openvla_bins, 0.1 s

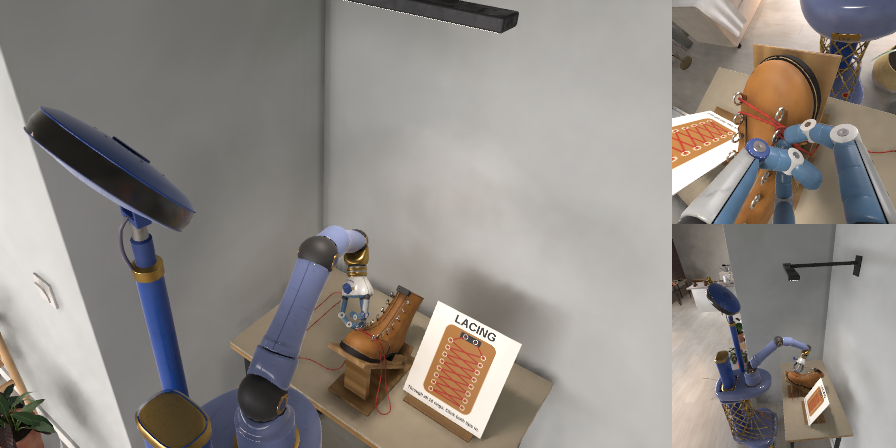R 67 301 1579, 4 99 -13, -62 12 77, 16, tips 0 27 99, 8 4 134, -10 5 134. Base. Camera 2174, 2 -82 -57

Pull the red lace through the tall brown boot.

128 128 128 128 128 128 0 128 128 128 126 127 127 128 128 128 128 128 128
